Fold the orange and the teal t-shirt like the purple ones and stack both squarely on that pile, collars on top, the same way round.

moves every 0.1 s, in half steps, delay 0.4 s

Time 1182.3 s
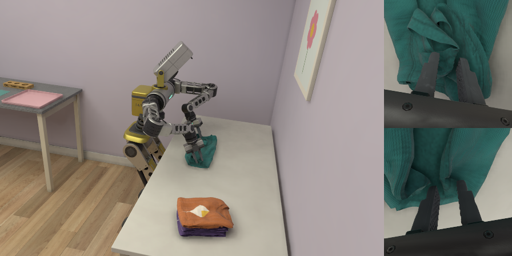C525 R532731647540591492589463526024e466659599 L532727719542590493417542537024e550662780

R495492501500498507500 L492492502500500507500
R495488501500498507500 L492488502501500505500
R492486502500498507500 L490484501501500505500
R490486501500496507500 L488482500500500507500
R490482501500496507500 L489478503500500507500e498484503
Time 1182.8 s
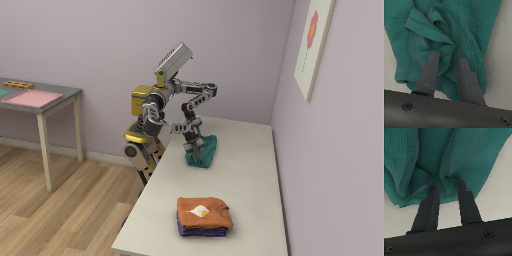C525 R531731647537592492590466526024e466658599 L531726719540592493416539537024e550662781

R492480502500498507500 L489476503501500505500e498480499
R492480502502498508500 L487476502501500505500
R492480502500498507500 L487478502501500505500
R493488500500498504500 L493486500
R497496501 L497496501501500503500
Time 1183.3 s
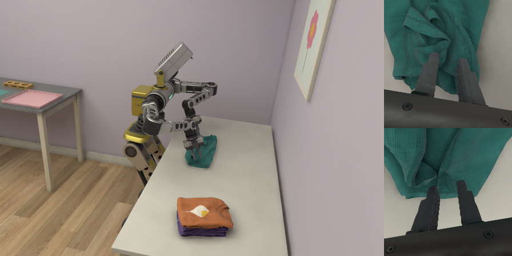C525 R529727647531595494591472529024e465657599 L528722719534594494413534537024e550659782

L500500500
hold
hold
R503500502 B500500499
L501500498500502500500 B500500497
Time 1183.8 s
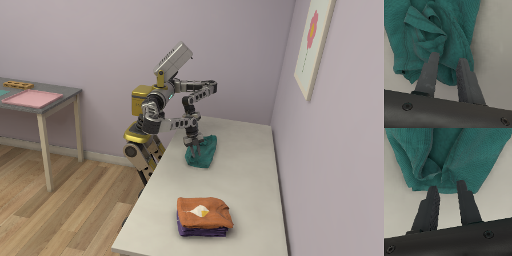C525 R527723648527596495592476530024e464656599 L526717720530595495412530537024e550656782

R503500502 L499500497 B499500494
R505500503 L499500495 B499500491
R509500505500498500500 L499500495500502500500 B499500489
R512500507500496500500 L500500496 B499500488
R513500510500496500500 L500500496500502500500 B499500486
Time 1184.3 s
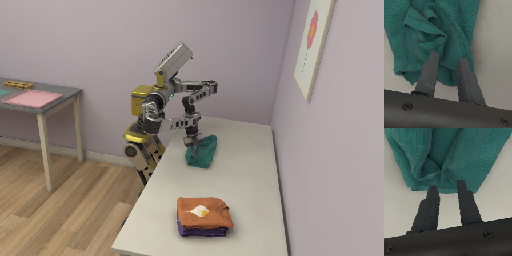C525 R527723648527596495592476530024e465655599 L526717719530595494413530538024e550656782

R515500511500496500500 L499500495 B499500483
R518500513500494500500 L499500495500502500500 B499500481
R521500516500494500500 L499500495 B498500480
R524500518500492500500 L499500497500502500500 B498500480
R526500519500492500500 L499500497 B498500479
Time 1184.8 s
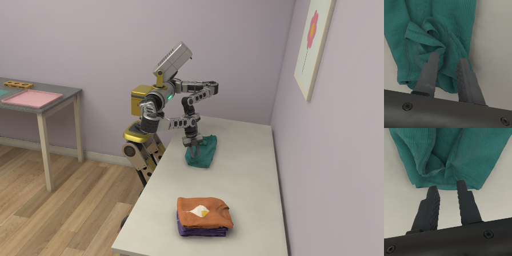C525 R526723646527596494593476528024e462655599 L524717715530595493415530544024e552656776

R526500519500492500500 B498500477
R527500520500492500500e538486510 L499500497 B498500476
R527500520500492500500 L498500499500502500500 B498500477
R529500521500492500500 B499500477
R531500522500490500500 B499500477
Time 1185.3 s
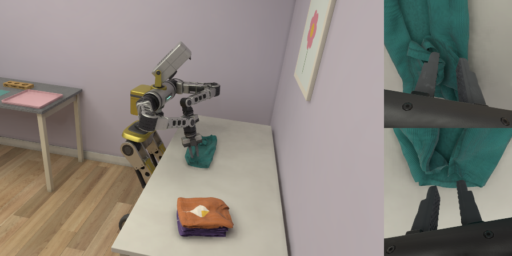C525 R525723645526596493593476527024e460653601 L522717708529595490420530551024e554656768

R531500522500490500500 B498500477
R529500521501492498500 B498500478
R526498522501492498500 B498500480
R527500520500492500500 L502500501500498500500 B498500481
R526500519500492500500 L502500504 B498500482
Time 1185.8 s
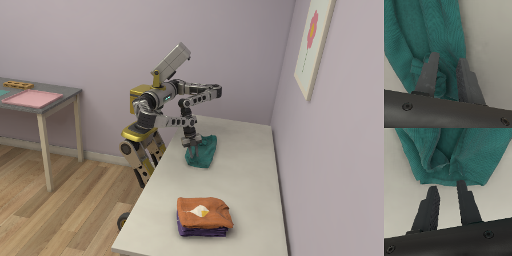C525 R524723644526596493594477526024e458650603 L518717702528595487425530559024e556656759

R524500518500492500500 B499500484
R522500517500492500500 L501500503 B499500486
R521500516500494500500 L502500504500498500500 B499500487
R517500514500494500500 L502500504 B499500489
R515500513 L502500504500498500500 B500500492
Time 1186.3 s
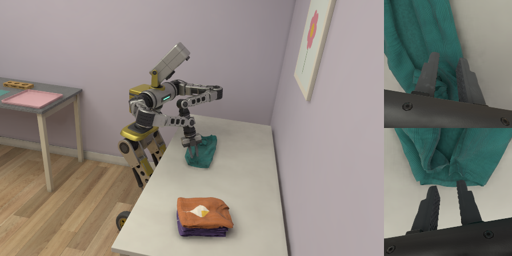C525 R524723645526596494593476526024e456650605 L515717698527595485429530564024e557656751

R515500511500496500500 L504500505500498500500 B500500495
R511500509500496500500e511494504 L503500506500498500500 B500500497
R508500507e510490506 L501500505500498500500
R504500505500498500500e507494504 L501500505500498500500
R504500505e501502498
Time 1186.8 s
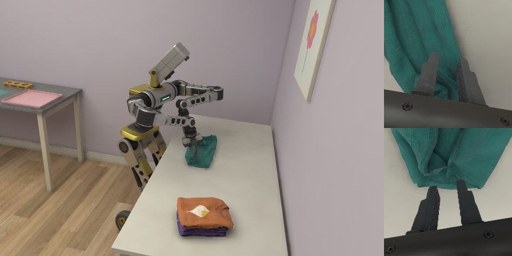C525 R526723646526596494593476528024e456649607 L514717696526595485431530566024e558656747

Re501504498
R500500500
hold
hold
R498500499500498500512 L503498499499496502512
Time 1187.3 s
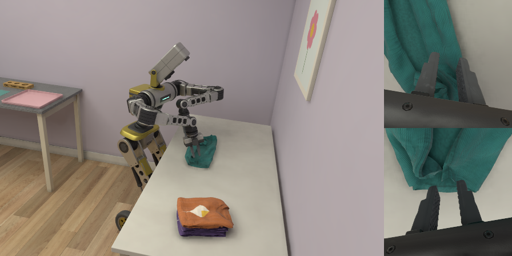C525 R527723647526596495593476529024e458648608 L515717697527595485430530565024e558656748

R496498500500496500500 L507496500501492503500
R494498499499494502500 L510492499501490505500
R494496499497492501500 L513490498501486505500
R491496499497492501500 L518490497500482507500
R489496498497490501500 L520488498500480507500
R488496497496488502500 L521486496501476510500
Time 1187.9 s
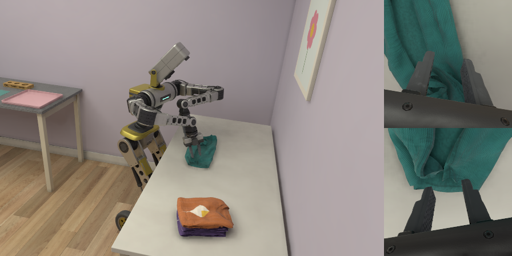C525 R526722647526596495592477531036e458649608 L516717697526596486427528562036e558656749

R488496497498486503500 L523486492501474510500
R485496498498484503500 L526486492502472513500
R485494498497484501500 L527486490502468513500
R488494497495484501500 L527486490502468513500
R488496497496482502500 L525488489502468513500
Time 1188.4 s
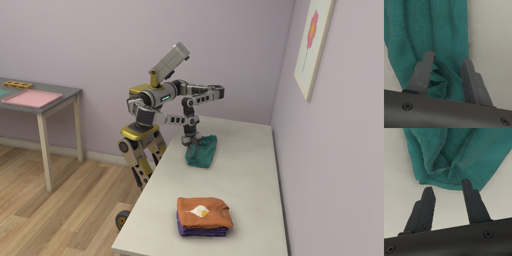C525 R524721647525597495589479541036e456648607 L521713696520598492415522547036e560656753

R488496497496482502500 L526490487502468513500
R489496498496484502500 L525490484502468513500
R489496498496484502500 L522492485502468513500
R491498499496484502500 L522494485502468513500
R491498499496484502500 L522496485502468513500
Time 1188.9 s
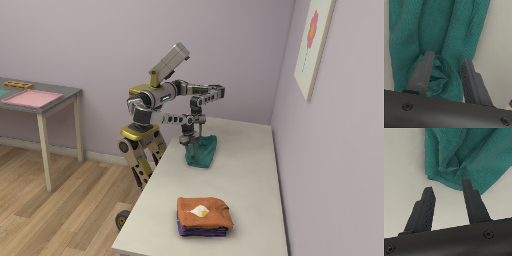C525 R520720646524597496581482555036e452647606 L528710693510600498403510520036e561656756

R494498499496482502500 L523498483500468512500
R496498500496482502500 L523500481500466507500
R497498501496484502500 L524500479502466504500
R498500499496484502500 L526500476503466502500
R500500500497484501500 L527502474502466501500
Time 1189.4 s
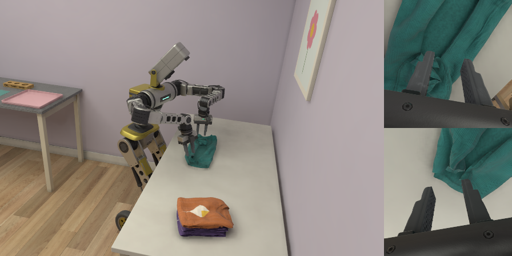C525 R517719646523597496572486568036e450647606 L534708689497600501401497490036e561658756

R500500500497484501500e501490503 L525504468503466499500
R499500502496482502500 L524504466503466499500
R500502500496482502500 L524504463503464499500
R500502500497484501500 L523506460502464501500
R500502500497484501500 L521508456502466501500
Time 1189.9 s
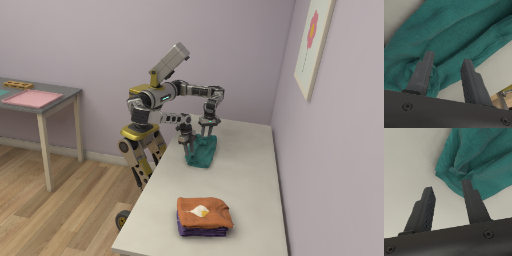C525 R517719646522597496561490579036e450647606 L541708683494600501409495458036e560658753

R500502500495482501500 L519508455502466501500
R501502503495482501500 L514508455503466499500
R501502503497484501500 L508510454503466499500
R501502503497484501500 L505510452502466501500
R500502500497484501500 L500512452502466501500
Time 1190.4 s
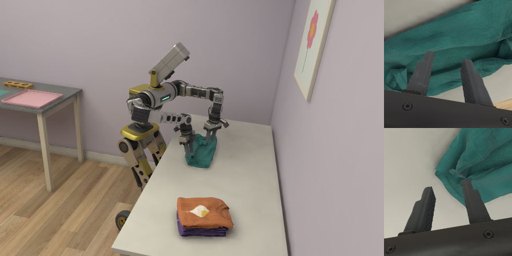C525 R517719646521598496547493588036e450646606 L547710671492600502428496431036e557659744

R501502503496484502500 L495514453503468499500
R501502503496486502500 L490518453503470499500
R502504504497486501500 L488524454502474501500
R505506503498488499500 L487528455502476501500
R505504503498490499500 L486526460500480500500
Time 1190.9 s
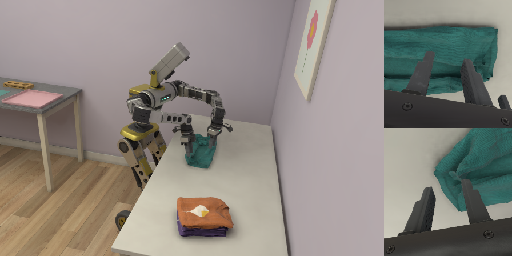C525 R517720646521598496532497595036e451646606 L548713659491600502454498411036e550660731

R507504504499492502500 L487522467500484500500
R506504506499494502500 L490518473500488500500
R505502503 L493514480500490500500
R502500501498498499500 L497506489
L499502497
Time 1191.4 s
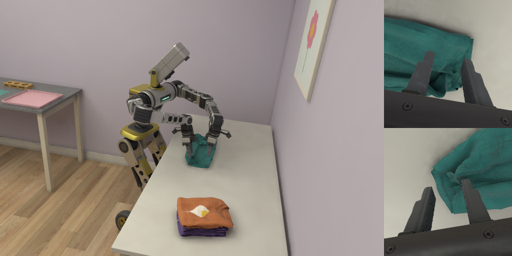C525 R518721647521598496521499598036e453646607 L545719647490599502476499403036e538663718

hold
hold
R500512500503500499500 L500512500501500498500
R500526500 L499524502
R500530500 L499530502
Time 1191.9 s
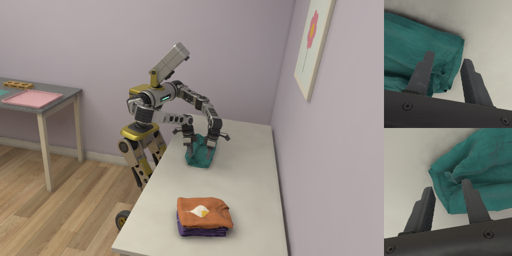C525 R519721648520598496519500598036e454646607 L543721643490599501481499402036e532664713

R501528503502500501500 L501530503501500498500
R501528503503500499500 L501530503
R499530502 L501530503
R500530500503500499500 L502528501501500498500
R500526500 L501526503
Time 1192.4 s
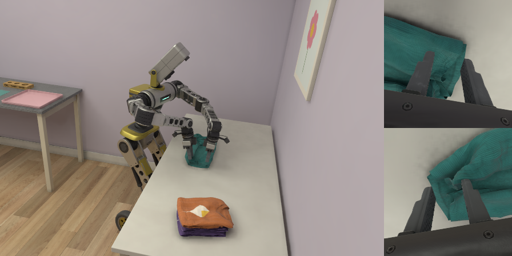C525 R519726648520598497519499598036e455648607 L543726644491600502481500402036e532666713

R498516499 L497518501
hold
hold
hold
hold
